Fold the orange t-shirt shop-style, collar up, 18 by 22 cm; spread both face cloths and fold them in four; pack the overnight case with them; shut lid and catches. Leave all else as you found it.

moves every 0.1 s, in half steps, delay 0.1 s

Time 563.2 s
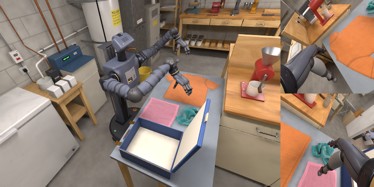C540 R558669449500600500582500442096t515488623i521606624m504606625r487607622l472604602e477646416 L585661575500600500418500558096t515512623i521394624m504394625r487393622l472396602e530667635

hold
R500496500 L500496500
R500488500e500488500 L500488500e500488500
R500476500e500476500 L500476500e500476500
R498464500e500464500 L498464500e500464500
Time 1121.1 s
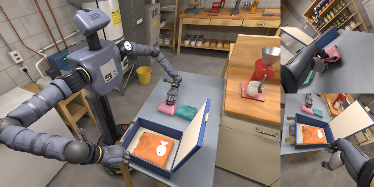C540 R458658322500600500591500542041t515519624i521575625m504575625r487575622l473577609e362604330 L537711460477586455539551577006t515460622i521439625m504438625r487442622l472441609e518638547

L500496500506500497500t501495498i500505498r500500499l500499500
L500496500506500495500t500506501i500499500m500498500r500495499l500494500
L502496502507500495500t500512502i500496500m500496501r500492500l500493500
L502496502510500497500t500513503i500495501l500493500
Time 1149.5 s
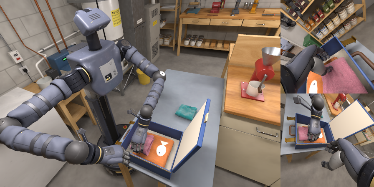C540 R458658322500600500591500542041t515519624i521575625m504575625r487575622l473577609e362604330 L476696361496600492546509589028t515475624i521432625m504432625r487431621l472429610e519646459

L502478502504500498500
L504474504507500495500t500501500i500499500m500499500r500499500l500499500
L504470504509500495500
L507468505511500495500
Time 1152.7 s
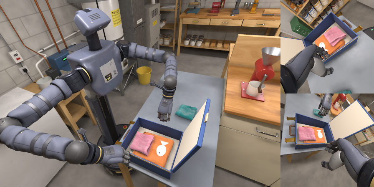C540 R458658322500600500591500542041t515519624i521575625m504575625r487575622l473577609e362604331 L520673399514596526547471583043t515482624i521424625m504424625r487423622l472422610e538623482

L554514532
L554518532502502500500
L552518532
L552518530t500501500i500499500r500499500
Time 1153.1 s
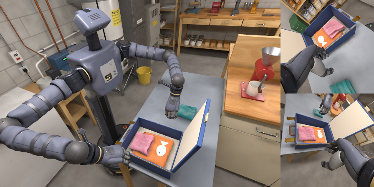C540 R458658322500600500591500542041t515519624i521575625m504575625r487575622l473577609e362604331 L532676406515595526548470582045t515483624i521424625m504423625r487423622l472421610e539623490

L552520528500502498500
L552520528m500499500l500499500
L552520528
L550520529502502500500
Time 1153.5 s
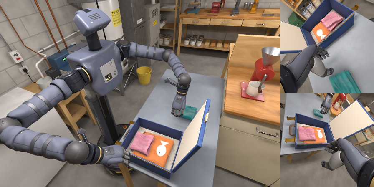C540 R458658322500600500591500542041t515519624i521575625m504575625r487575622l473577609e362604331 L543680412516595526549470582046t515484624i521423625m504423625r487422622l472420610e539624495

L545520527
L541520523
L532522518
L526526515500502500500
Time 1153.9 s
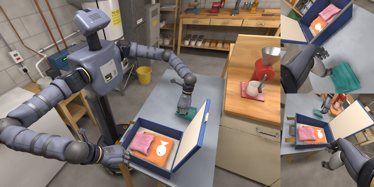C540 R458658322500600500591500542041t515519624i521575625m504575625r487575622l473577609e362604331 L553685418516595527549469581046t515484624i521423625m504422625r487422622l472420610e539626498

L519528512
L515528508
L513528507
L511528507500502500500e498504500
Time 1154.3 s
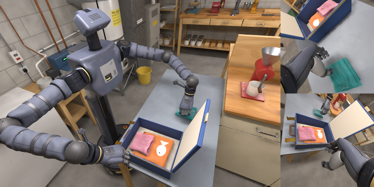C540 R458658322500600500591500542041t515519624i521575625m504575625r487575622l473577609e362604331 L557691420516595527550469581046t515484624i521423625m504422625r487422622l472420610e539628499

L511528507
L511524505
L506516503
L502506502
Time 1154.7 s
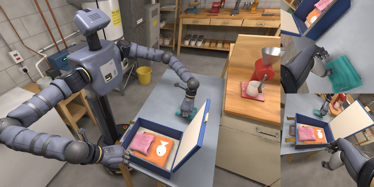C540 R458658322500600500591500542041t515519624i521575625m504575625r487575622l473577609e362604331 L559696422516595527551469580046t515484624i521423625m504422625r487422622l472420610e538630498

hold
hold
L504512504498502500500t500502500i500498500m500498500r500498500l500498499
L511526507496502502500t500504500i500497500m500497500r500496500l500497499
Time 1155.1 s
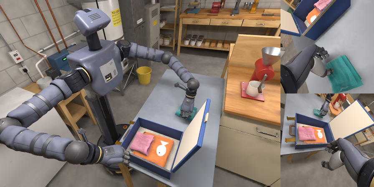C540 R458658322500600500591500542041t515519624i521575625m504575625r487575622l473577609e362604330 L559697422516595526551469580046t515484624i521423625m504422625r487422622l472420610e538630498

L513532507496502502500r500497500
L513530507496502500500t500502500
L507526505498502500500
L502518502
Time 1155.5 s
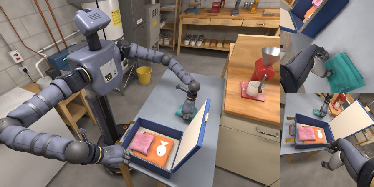C540 R458658322500600500591500542041t515519624i521575625m504575625r487575622l473577609e362604330 L562704423515596524553472580052t515487624i521420625m504420625r487419621l472417609e537633498

L500514498
L500516500
L500518502
L500516500
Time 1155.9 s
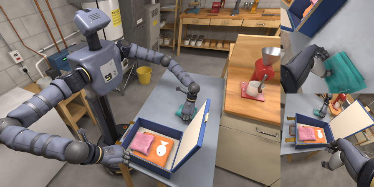C540 R458658322500600500591500542041t515519624i521575625m504575625r487575622l473577609e362604330 L562707423515596523553472580052t515487624i521420625m504419625r487419621l472417609e536635497

L500514500
L500514500t500498500i500501500m500501500r500501500l501501500
L500510502t500499500
L502506504502500498500r500503500l500503500
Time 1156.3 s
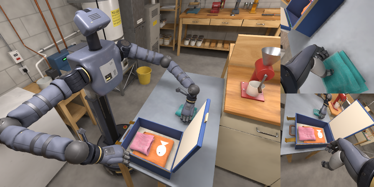C540 R458658322500600500591500542041t515519624i521575625m504575625r487575622l473577609e362604331 L562710423515596523553472580051t515486624i522421625m504420625r487419622l472418609e536637497

L503506506504500498500t500495500i499502500m500501500r500507500l500506500
L505506506t500492500i499504500m500502500r500506500
L505506506504500498500t501490499i499505500m500503500
L505506506506500497500t500494499i500504500r500503500l500503500
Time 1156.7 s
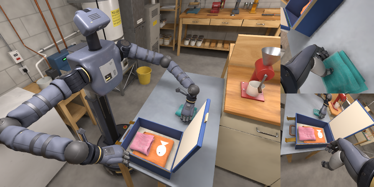C540 R458658322500600500591500542041t515519624i521575625m504575625r487575622l473577609e362604331 L562710423516596524553471580044t515481624i521423625m504422625r487425622l473423609e536637496

L503504506506500497500t500492499i500505500m500504500r500504500l500504500
L503504506506500497500t499502500i500501500r500499500l500500501
L503504506506500497500t500499500i500501500m500501500r500503500l500503500
L503504506t500494499i500503499m500502499r500503500l500503500
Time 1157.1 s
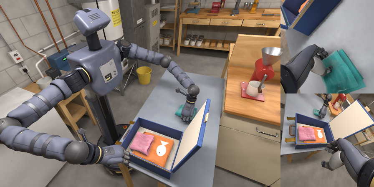C540 R458658322500600500591500542041t515519624i521575625m504575625r487575622l473577609e362604330 L562710424518595527552468579035t515477624i521428625m504426625r487427622l472425609e536636496

L503504506504500496500t501491499i500504500
L503504506506500495500i500504500m500502500
L502502504506500497500t500494499i500503500m500502500r500502500l500502500
L502502504506500497500t500495499i500503500m500503500r500503500l500503500
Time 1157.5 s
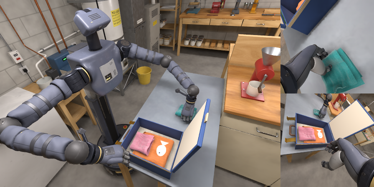C540 R458658322500600500591500542041t515519624i521575625m504575625r487575622l473577609e362604331 L563710425520593530551464578026t516470623i521432625m504428624r487431622l472429609e536636495

L500502504506500495500i500503500r500503500l500503500
L500502502506500495500t500496499m500502500
L502502504506500497500i500503499m500502500r500502500l500502500
L502502504508500497500t501496499r500502500
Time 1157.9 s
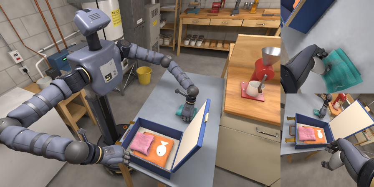C540 R458658322500600500591500542041t515519624i521575625m504575625r487575622l473577609e362604331 L563711425522591534550460576020t515468623i521434625m504431624r487434622l472432609e536635494

L502502502507500495500l500502500
L502502502507500495500i500502500
L502502504507500495500
L502504504509500493500m500501501r500501500
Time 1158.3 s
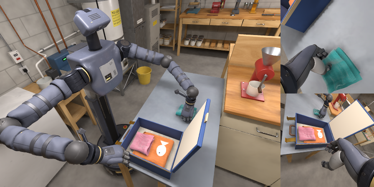C540 R458658322500600500591500542041t515519624i521575625m504575625r487575622l473577609e362604330 L564710426525589538549454574019t516467623i521435624m504432624r487436622l472434609e536635492

L502504504511500493500t500496500e502490484
L502504504509498493500i500502500l500501500
L502504504506498495500t500495499i500503499r500501500
L502504504504500500500t500495499i500504499m500501500r500502500l500502500
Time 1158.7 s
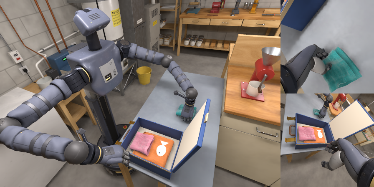C540 R458658322500600500591500542041t515519624i521575625m504575625r487575622l473577609e362604331 L564710426529585544546448571017t516467623i521435625m504434625r487436622l472435609e536633490

Lt500494499
L502506504502500500500t500495499r500502500
Lm500501500l500501500
Lt500495498i500504499m500502500l500501500
Lr500501500
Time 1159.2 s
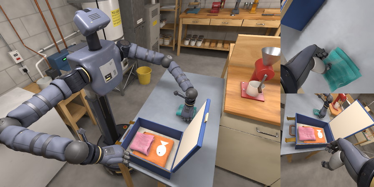C540 R458658322500600500591500542041t515519624i521575625m504575625r487575622l473577609e362604330 L564710426529585544547447571015t516466623i521436624m504435625r487439622l472437609e536633490

Lm500501500
hold
L500504504
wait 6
L500496504
L500490504
L502484504
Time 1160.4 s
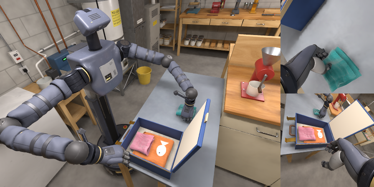C540 R458658322500600500591500542041t515519624i521575625m504575625r487575622l473577609e362604330 L564710427529585545546447571015t516466623i521436624m504435625r487439622l472437609e537633490

L500480502502500500500
L500480500
L500480500
L500480502
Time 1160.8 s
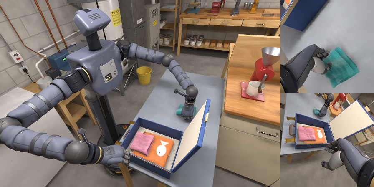C540 R458658322500600500591500542041t515519624i521575625m504575625r487575622l473577609e362604331 L564706427529584546546446570014t516465623i521436624m504435625r487439622l472437609e537631491

L500478502502500498500
L498474502
L498472502500500500500
L498470502
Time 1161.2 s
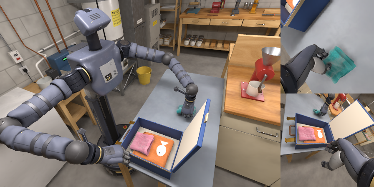C540 R458658322500600500591500542041t515519624i521575625m504575625r487575622l473577609e362604331 L564701427530583546546445570014t516465623i521436624m504435625r487439622l472437609e538629492

L500468502500498500500
L498468502
L498468502
L498468502
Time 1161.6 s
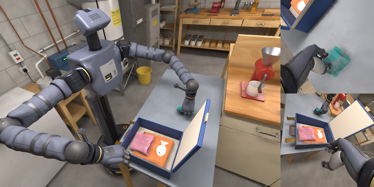C540 R458658322500600500591500542041t515519624i521575625m504575625r487575622l473577609e362604330 L564694428530584546545445570014t516465623i521436624m504435625r487439622l472437609e539626494

L496466502500498500500
L496466500e505480506
L494466499e504480504
L493464495500498502500e504482498
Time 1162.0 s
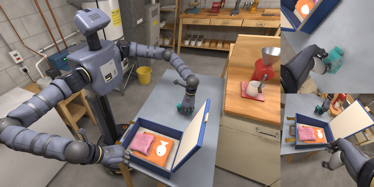C540 R458658322500600500591500542041t515519624i521575625m504575625r487575622l473577609e362604330 L563687428530584546545445571014t516465623i521436624m504435625r487439622l472437609e540623495

L489464493e502486500
L489462491500498500500e504480496
L487462491500496500500e504480496
L487460489e502484498
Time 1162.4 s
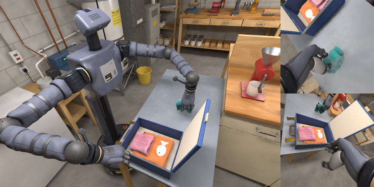C540 R458658322500600500591500542041t515519624i521575625m504575625r487575622l473577609e362604330 L561679427528584547544445571014t516465623i521436624m504435625r487439622l472437609e541619495

L485462490
L487462489500498500500
L487460489
L484462488498498500500
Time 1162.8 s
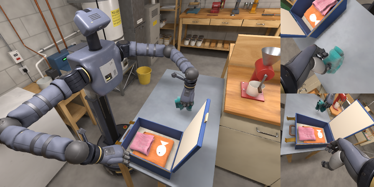C540 R458658322500600500591500542041t515519624i521575625m504575625r487575622l473577609e362604330 L558671424527584547543446572014t515465623i521436624m504435625r487439622l472437609e541615494

L484462488498496500500
L482464486
L480468482500498502500
L479472476500498502500
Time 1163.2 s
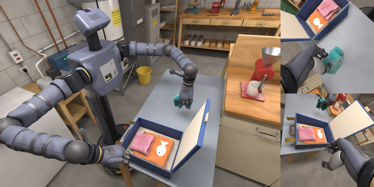C540 R458658322500600500591500542041t515519624i521575625m504575625r487575622l473577609e362604331 L554663421526585546542447573014t515465623i521436624m504435625r487439622l472437609e541612493

L477474472
L474478469500496500500
L472480467
L472482463498498500500e495488472
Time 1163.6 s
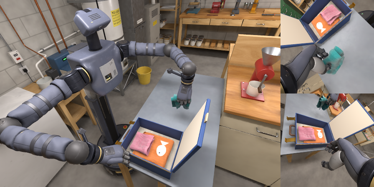C540 R458658322500600500591500542041t515519624i521575625m504575625r487575622l473577609e362604330 L548657414525585547540447574014t515465623i521436624m504435625r487439622l472437609e540610486

L470482463498498500500e494488468
L470482463498496500500e494486464
L472484463
L472484463498498500500
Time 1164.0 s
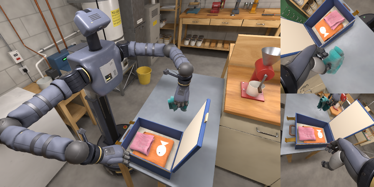C540 R458658322500600500591500542041t515519624i521575625m504575625r487575622l473577609e362605330 L543654407524585547539448576014t515465623i521436624m504435625r487439622l472437609e540608480

L472486463
L471490461500498500500
L471494459
L473496457498500500500
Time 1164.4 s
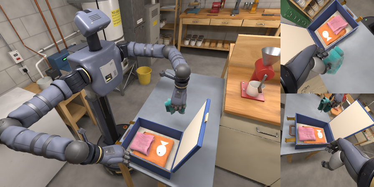C540 R458658322500600500591500542041t515519624i521575625m504575625r487575622l473577609e362605331 L537651399523585547538448576014t515465623i521436624m504435625r487439622l472437609e537606472

L473498457
L473500459
L473500459
L473500457498500500500
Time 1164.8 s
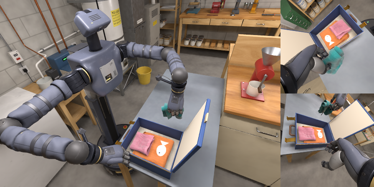C540 R458658322500600500591500542041t515519624i521575625m504575625r487575622l473577609e362605331 L531651389523586546538449577014t515465623i521436624m504435625r487439622l472437609e534606464

L473500457
L475502461e478492462
L478504462
L480506466
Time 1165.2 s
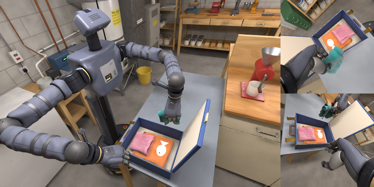C540 R458658322500600500591500542041t515519624i521575625m504575625r487575622l473577609e362604330 L525652379523586545538449577014t515465623i521436624m504435625r487439622l472437609e527605453

L480510470
Re500502500 L485510472e479494474
L485512472e479488476
L485512474498500500500e481494474
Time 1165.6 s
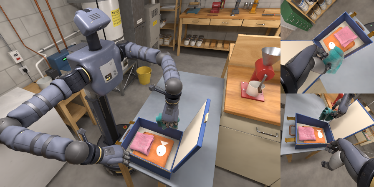C540 R458658322500600500591500542041t515519624i521575625m504575625r487575622l473577609e362604331 L521654373523586545538449577014t515465623i521436624m504435625r487439622l472437609e523604447

L485512474e479500474
Re500504500 L487514475
L487512475
L492508485
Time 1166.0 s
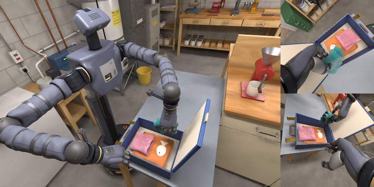C540 R458658322500600500591500542041t515519624i521575625m504575625r487575622l473577609e362604330 L519657368522586545538450577014t515465623i521436624m504435625r487439622l472437609e519605443

L497500494500500500500
hold
hold
hold
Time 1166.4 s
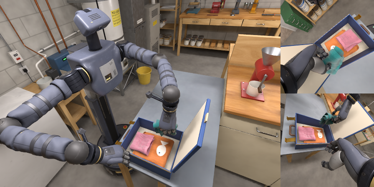C540 R458658322500600500591500542041t515519624i521575625m504575625r487575622l473577609e362604330 L518657366522586545538450577014t515465623i521436624m504435625r487439622l472437609e517605440

hold
hold
hold
hold
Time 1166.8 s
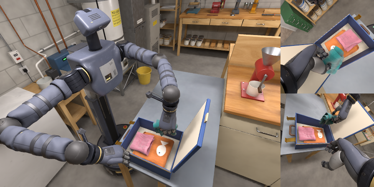C540 R458658322500600500591500542041t515519624i521575625m504575625r487575622l473577609e362604330 L518657366522586545538450577014t515465623i521436624m504435625r487439622l472437609e517605440

hold
L500500502
R498500500 L502500504 B500500498
R494500499 L505500506500498500500 B500500494
R490500497500502500500 L505500507 B500500490
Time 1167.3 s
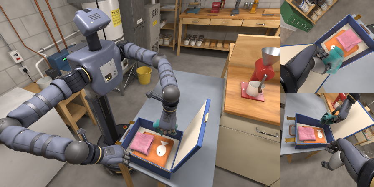C540 R458658322500600500591500542041t515519624i521575625m504575625r487575622l473577609e361604331 L518657366523586545538450577014t515465623i521436624m504435625r487439622l472437609e518605441

R486498498 L505500507500498500500 B500500487
R484498498500504500500 L509498511500496500500 B500500485
R486500498 L516498516500496500500 B500500483
R490500497500502500500 L520500520500494500500 B500500481
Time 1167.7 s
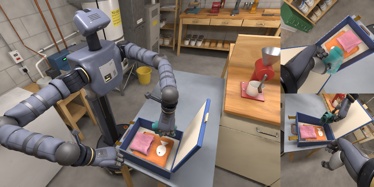C540 R450658320500600500593500537041t515519624i521575625m504575625r487575622l473577609e354605334 L516657364523586545540450577014t515465623i521436624m504435625r487439622l472437609e519606439

R492500499 L523500524500494500500e525496523 B500500479
R492500499500502500500 L525500525500492500500e525496525 B500500478
R492500499 L526498529500492500500e525498525 B500500477
L528500531500492502500e529500529 B500500477
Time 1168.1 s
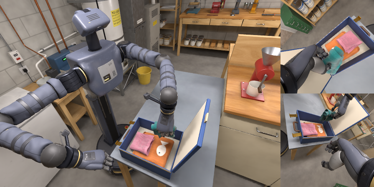C540 R439658318500600500595500530041t515519624i521575625m504575625r487575622l473577609e345605339 L515657363524586544540450576014t515465623i521436624m504435625r487439622l472437609e522605437

R498498500 L530500531500492502500 B500500477
L532500531500492500500 B500500478
R502500500 L530500531502490500500 B500500479
R504500500 L530498531502490500500 B500500481
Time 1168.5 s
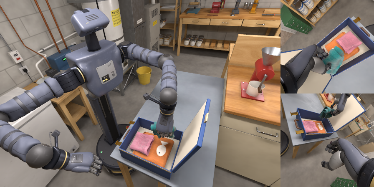C540 R429658316500600500597500523041t515519624i521575625m504575625r487575622l473577609e336606344 L514657363524587544541450576014t515465623i521436624m504435625r487439622l472437609e526605436

R506500501 L527500529500492500500 B500500483
R508500501 L527500527500494500500 B500500485
R510498503500498500500 L525500525500494500500 B500500487
R510498501 L521500522500494500500 B500500490
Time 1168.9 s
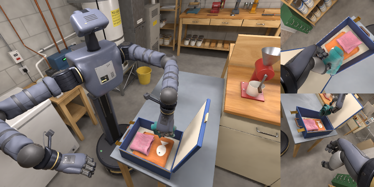C540 R422658315500600500598500518041t515519624i521575625m504575625r487575622l473577609e331605348 L515657363523586545541450576014t515465623i521436624m504435625r487439622l472437609e530606436

R510500501500498500500 L516500518500494500500 B500500493
R512500501500496500500 L514500515500496500500
R514500502 L511498511500496500500
R514500502 L509500509
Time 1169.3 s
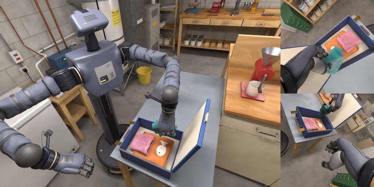C540 R421658315500600500598499518041t515519624i521575625m504575625r487575622l473577609e330605348 L517657365523586545539450577014t515465623i521436624m504435625r487439622l472437609e533606438

R510500501500498500500 L507500507
R506500501 L504500504
hold
hold
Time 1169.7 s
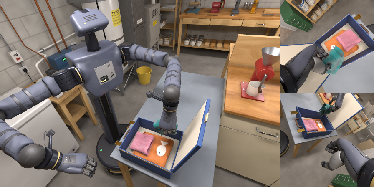C540 R424658316500600500598500519041t515519624i521575625m504575625r487575622l473577609e332604347 L518657367522586545538450577014t515465623i521436624m504435625r487439622l472437609e534606440

hold
hold
hold
hold
hold
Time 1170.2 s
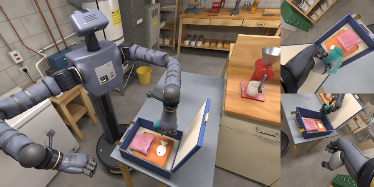C540 R424658316500600500598500519041t515519624i521575625m504575625r487575622l473577609e332604347 L518657367522586545538450577014t515465623i521436624m504435625r487439622l472437609e534606440

L498506496498508500500
L493514493498514502500
L491520493496516502500
L493520493496516502500
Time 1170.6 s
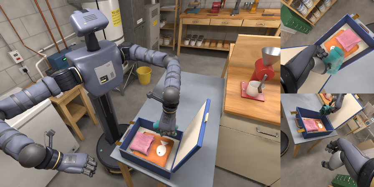C540 R424658316500600500598499519041t515519624i521575625m504575625r487575622l473577609e332604347 L518659365524587543544451575014t516465623i521436624m504435625r487439622l472437609e534607439

L495520493496518500500
L493522495496516500500
L496526498498510502500
L498530500498506502500
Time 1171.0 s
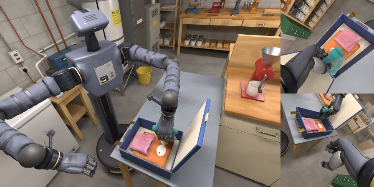C540 R424658316500600500598499519041t515519624i521575625m504575625r487575622l473577609e332604347 L516664364528588537553453571014t516464622i521436624m504435625r487439622l472437609e533610438

L502532502
L503534508498502502500
L505528511
L508524513
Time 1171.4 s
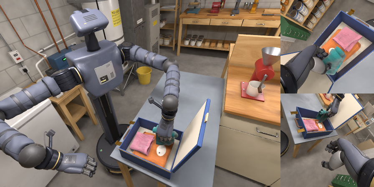C540 R424658316500600500598499519041t515519624i521575625m504575625r487575622l473577609e332604347 L517671365528589536555455570014t516464622i521436624m504435625r487439622l472437609e533614439

L508520515498500500500
L508518517
L508516515498500502500
L505516509
